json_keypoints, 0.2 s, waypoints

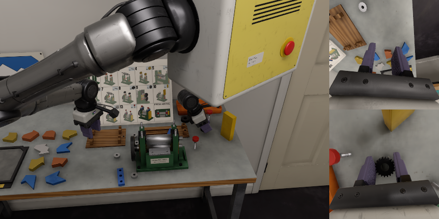R 280 -216 38, -27 -44 -85, -85 52 0, 37. L 372 273 189, 0 0 -100, -47 88 0, 35. Base. Camera -422 521 830, 66 -48 -57, -59 -81 -1
{"right": {"points": [312.9, -162.7, 140.3, 304.8, -231.0, 37.9, 255.9, -201.1, 37.8]}, "left": {"points": [371.8, 273.5, 309.4, 358.5, 297.0, 189.4, 384.5, 248.9, 189.5]}, "base": [0.0, 0.0, 0.000]}

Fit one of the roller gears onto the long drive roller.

{"right": {"points": [298.4, -160.8, 183.3, 295.2, -217.3, 74.9, 254.1, -193.5, 74.1]}, "left": {"points": [371.8, 273.2, 309.4, 358.6, 296.7, 189.3, 384.6, 248.6, 189.5]}, "base": [0.0, -0.2, 0.000]}
